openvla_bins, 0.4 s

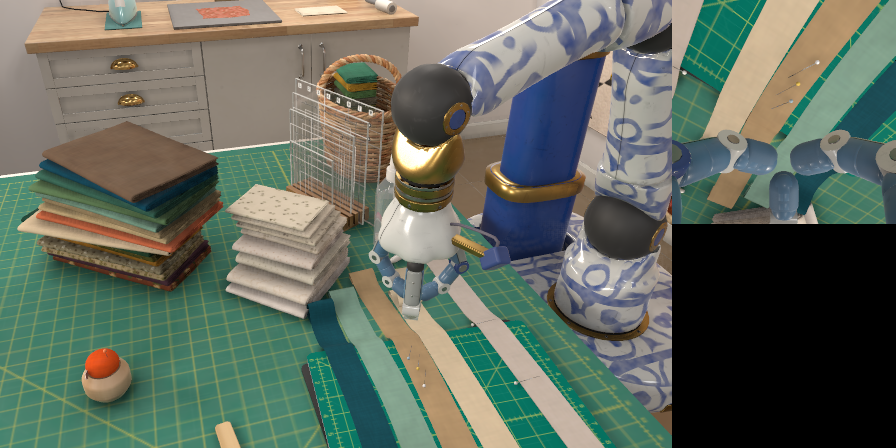R 92 91 679, 2 80 60, -95 20 -24, 11, tips 0 -14 133, 11 7 133, -11 6 133. Camera 545, 1 -84 -54

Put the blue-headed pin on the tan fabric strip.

128 117 121 128 128 128 19 128 128 128 128 128 128 128 128 128
